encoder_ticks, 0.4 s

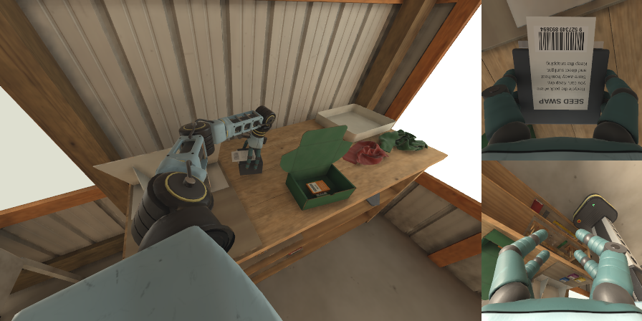R joints 99 56 -88 105 -73 87 16, 465 -179 1116, -2 25 -97, -84 -53 -12, 40, tips 18 -28 131, 19 28 131, -19 28 131, -19 -28 131. L joints 55 69 -55 65 -109 99 59, 430 574 959, -23 10 -97, 41 91 0, 112, tips 19 66 130, 19 -69 129, -19 -73 126, -19 70 128. Torso joints 770. Base. Head 60 42. Camera 99 78 1477, 37 64 -67, 87 -50 0
3170,2686,1049,3237,1222,3039,2232,40,18,-28,131,19,28,131,-19,28,131,-19,-28,131,2672,2829,1419,2789,803,3170,2718,112,19,66,130,19,-69,129,-19,-73,126,-19,70,128,770,0,0,2048,2732,2525

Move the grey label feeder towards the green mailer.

3170,2692,1049,3242,1222,3038,2231,40,18,-28,131,19,29,131,-19,29,131,-19,-28,131,2664,2822,1440,2771,846,3198,2942,104,19,37,135,19,-22,134,-19,-26,133,-19,23,134,770,0,0,2048,2731,2525
